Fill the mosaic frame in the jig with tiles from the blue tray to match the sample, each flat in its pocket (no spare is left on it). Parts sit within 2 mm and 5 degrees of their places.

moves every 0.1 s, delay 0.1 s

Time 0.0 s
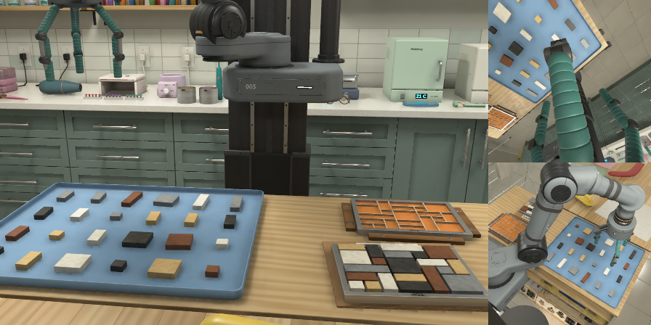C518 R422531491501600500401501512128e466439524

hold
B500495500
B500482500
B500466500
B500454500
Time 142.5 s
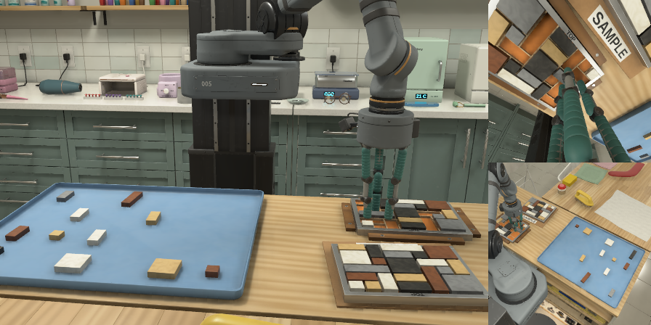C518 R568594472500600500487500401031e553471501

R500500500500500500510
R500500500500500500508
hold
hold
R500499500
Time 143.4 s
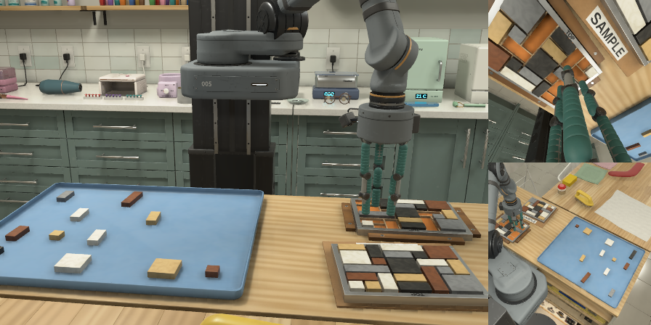C518 R567590472500600500488500401039e552468502

R457484495500502500500e472485500
R448491494500502500500e467488495
R444497493500503500500
R443499493501503501500
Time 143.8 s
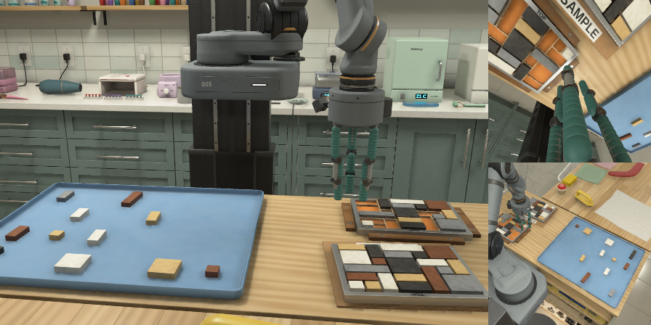C518 R550583470500600499485500401039e540461502

R443500493501503501500
R443500493500503501500
R444500493500503501500
R444500494500503501500
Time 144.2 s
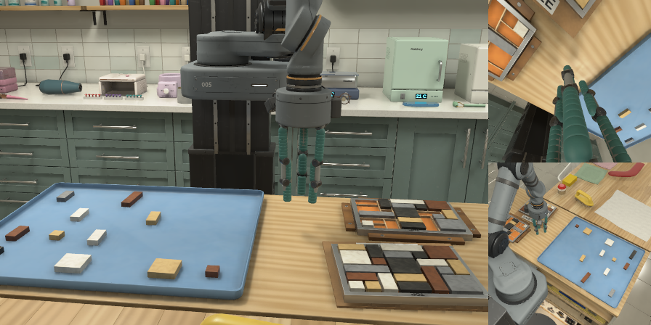C518 R526583466500600500480500402039e524459497

R443500494500503500500
R444500493500503500500e463503495
R444500493500503501500e464504494
R444500494501503501500e463504492
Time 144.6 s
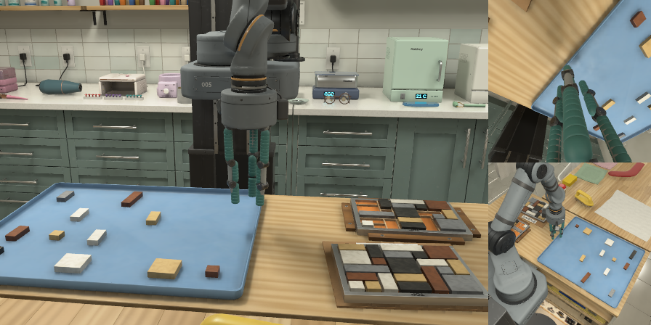C518 R501583463501600500476500403039e507459493

R443500494501503501500
R443500493500503501500
R444500493499503501500
R444499494500503500500
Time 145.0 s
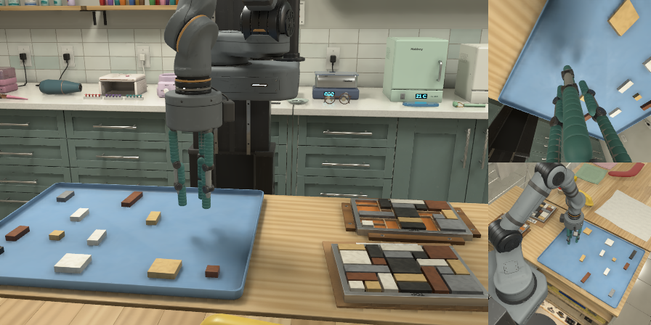C518 R477583460500600500472500404039e490460490

R444499494500502500500
R443500493500503501500
R444501493500503501500
R444500494499503501500
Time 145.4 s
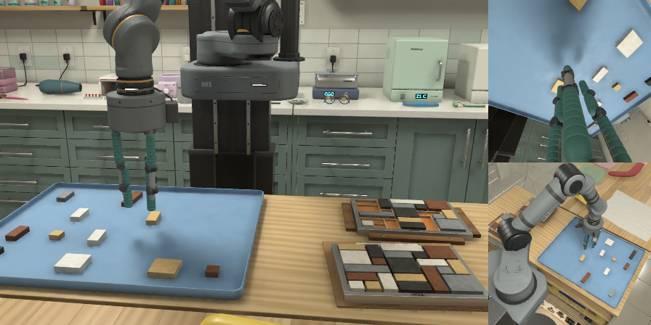C518 R449583457500600501467501406039e469464487

R444500494499503500500
R445502494500503500500e465518498
R450506494500503501500e467519496
R460509495499503501500e472518497
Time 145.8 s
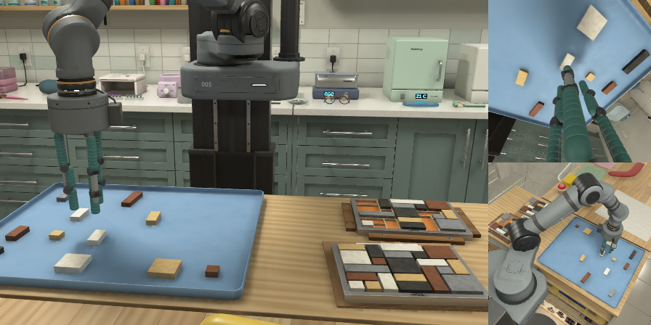C518 R428583454500600501464501407039e457469486

R473512496
R484514498499501501500
R493511499499501501500
R499506499
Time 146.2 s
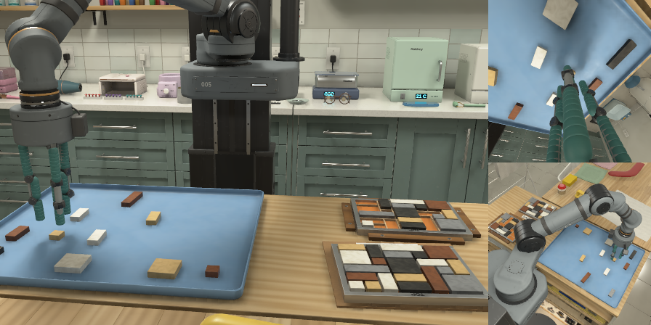C518 R415588453500600500461501408039e447477484

hold
R501501500
hold
hold
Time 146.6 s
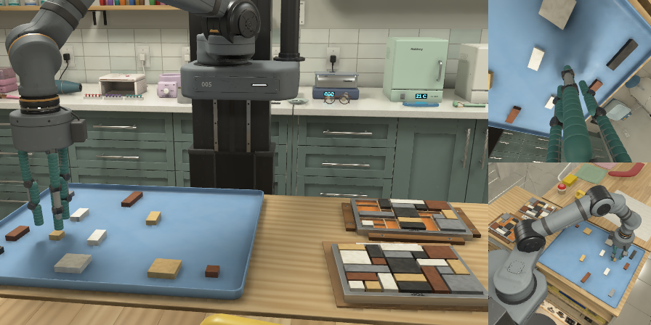C518 R415590452500600500460500408039e446478484

R500504500
R500509499
R500511499
R500510499
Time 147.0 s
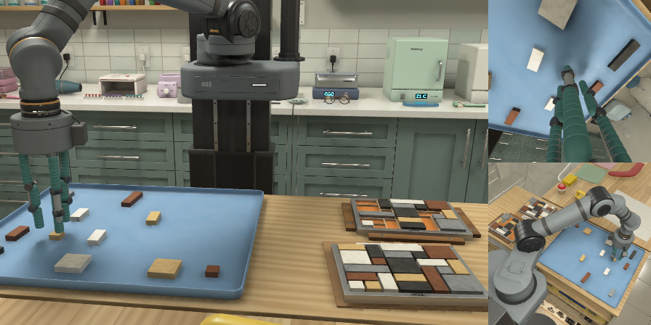C518 R415592452500600500460500408039e446479484

R500507500
R500504500
hold
hold
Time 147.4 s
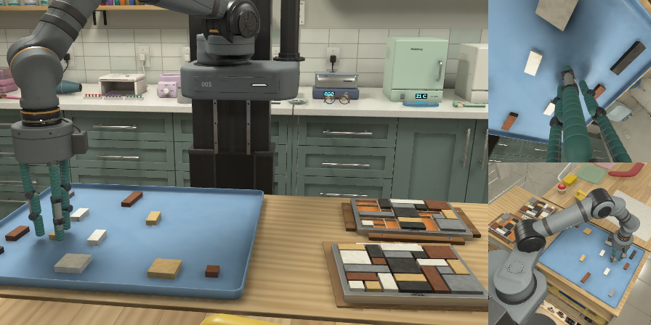C518 R415595452500600500460500408039e445481483

R500500501500500500461
hold
R500500500
hold
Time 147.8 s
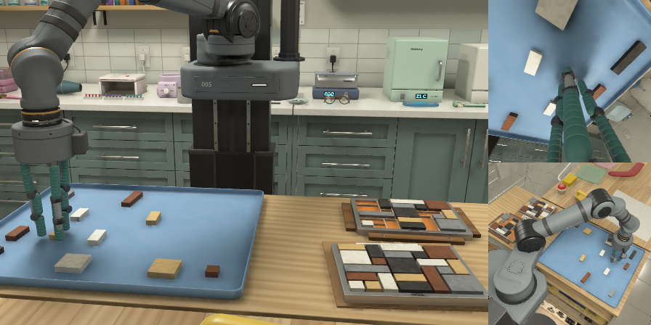C518 R415595452500600500460499408030e445481483

hold
hold
hold
hold
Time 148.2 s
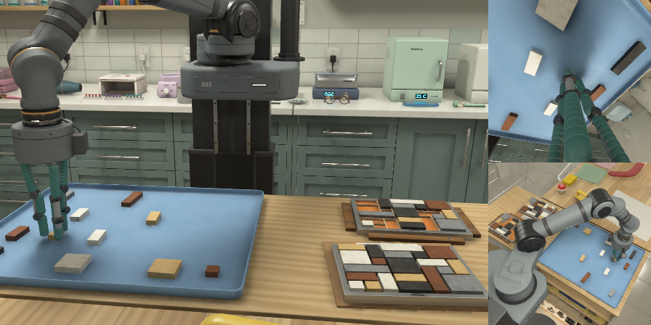C518 R415595452500600500460500408024e445481483

hold
hold
R500492500
R502482500
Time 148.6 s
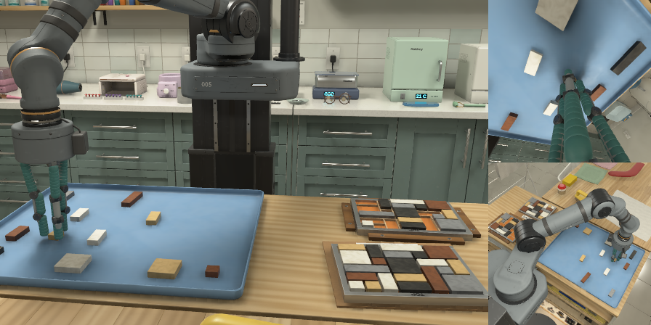C518 R415595452500600500460500408024e445481483

R513475501
R526475502
R540481501501499500500
R550488502
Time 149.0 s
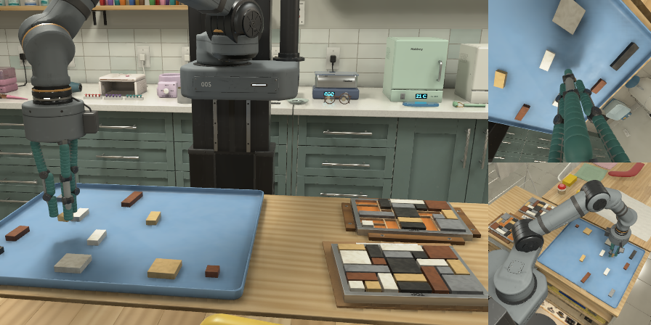C518 R422585453499600499460499408023e451473485

R555495502501498499500
R555499503
R555500503
R555500502500499500500e540492504
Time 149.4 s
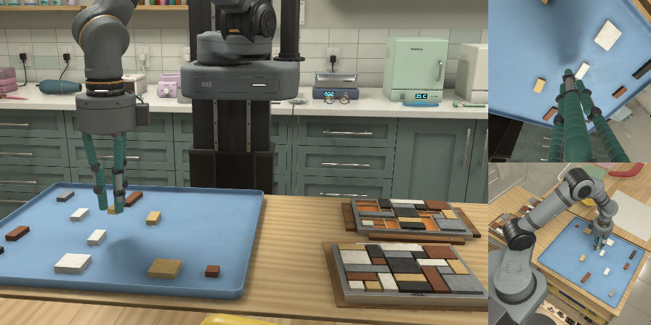C518 R446583454500600499462499407023e467466486

R556500502500498500500e540494504
R556500503501498500500e539494503
R556500503
R555501502500499499500
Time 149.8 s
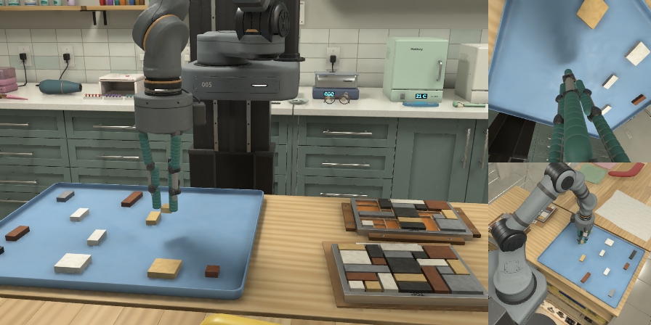C518 R470583455499600500464500407023e484463488

R555501502500498499500
R555500502
R556500502
R556500503500499499500
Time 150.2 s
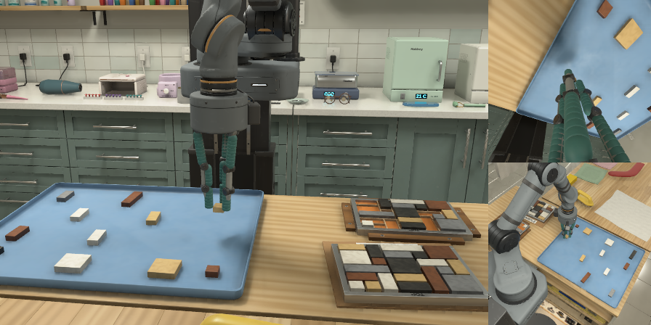C518 R494583456499600500466500406023e500461489

R556500503500498499500
R555500502
R555500502500499500500e538504510
R555500502500498500500
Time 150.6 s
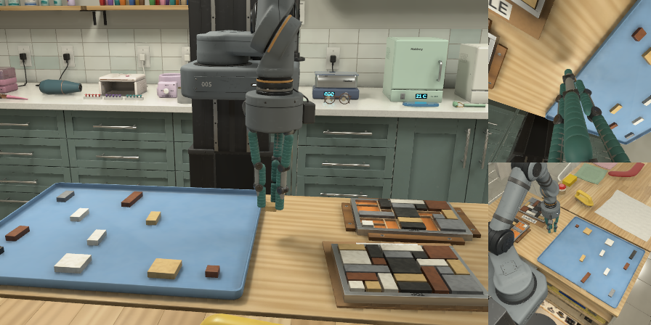C518 R518583458500600500468500405023e516461491

R556500503
R555500503500499499500
R555500502500499499500
R554501502499498499500
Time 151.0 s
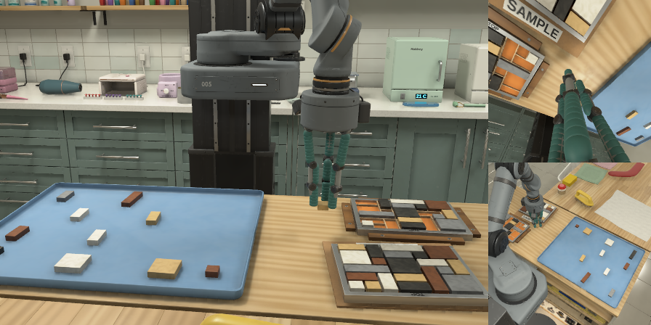C518 R542583459499600501470500405023e533463495

R552504503
R545506503500499499500
R533509501500499499500
R522512500
